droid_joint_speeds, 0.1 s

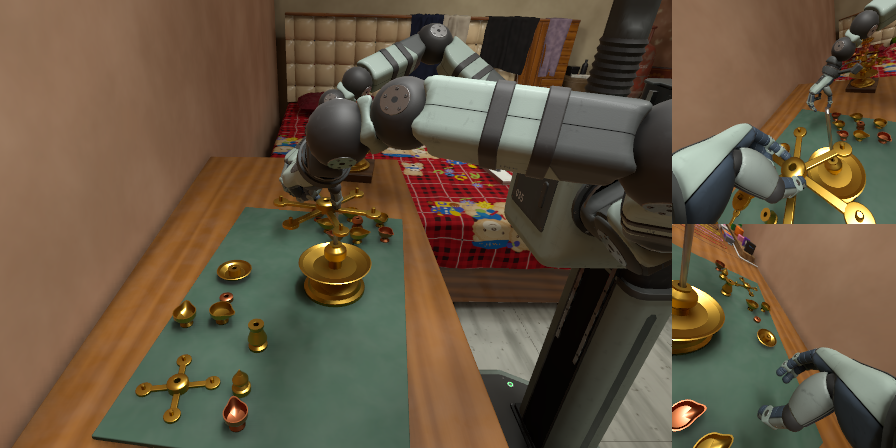R joints 136 39 35 98 22 -18 -49, 562 -179 138, -6 14 -99, 87 50 2, 41, tips 13 12 104, 20 66 105, 5 66 105, -8 34 55. L joints 141 42 46 92 23 -47 -38, 511 131 267, -31 -40 -87, -78 62 -1, 15, tips 12 -20 105, 12 -57 105, 5 -37 53, -8 -36 47. Torso joints 619. Base. Camera 508 693 547, -2 -87 -50, -100 1 2

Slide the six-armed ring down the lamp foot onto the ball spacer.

[0.00, -0.01, 0.00, 0.00, 0.00, 0.00, 0.00, 0.49, 0.000, 0.000, 0.000, 0.000, 0.000, 0.000, 0.000, 0.000, 0.000, 0.000, 0.000, 0.000, 0.05, -0.37, 0.33, -0.03, 0.10, 0.27, 0.73, 0.99, 0.000, 0.000, 0.000, 0.000, 0.000, 0.000, 0.000, 0.000, 0.000, 0.000, 0.000, 0.000, 0.000, 0.000, 0.000, 0.00]
